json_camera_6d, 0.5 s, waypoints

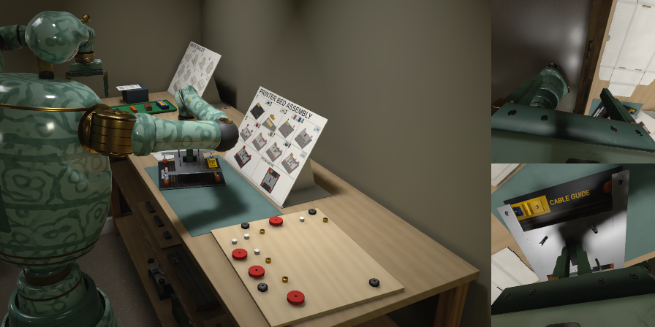R -193 -21 1645, -2 91 41, 18 40 -90, 13. L -565 -249 1720, -1 91 41, 94 -13 31, 110. Base. Camera 720, 1 -91 -41
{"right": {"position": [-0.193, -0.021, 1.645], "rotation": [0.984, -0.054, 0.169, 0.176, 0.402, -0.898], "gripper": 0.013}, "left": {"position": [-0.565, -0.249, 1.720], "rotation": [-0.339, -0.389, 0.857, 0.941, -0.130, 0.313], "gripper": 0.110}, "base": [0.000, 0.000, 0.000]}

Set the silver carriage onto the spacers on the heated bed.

{"right": {"position": [-0.194, -0.015, 1.648], "rotation": [0.985, -0.062, 0.162, 0.173, 0.408, -0.897], "gripper": 0.000}, "left": {"position": [-0.565, -0.250, 1.720], "rotation": [-0.335, -0.392, 0.856, 0.942, -0.124, 0.312], "gripper": 0.110}, "base": [0.000, 0.001, 0.000]}
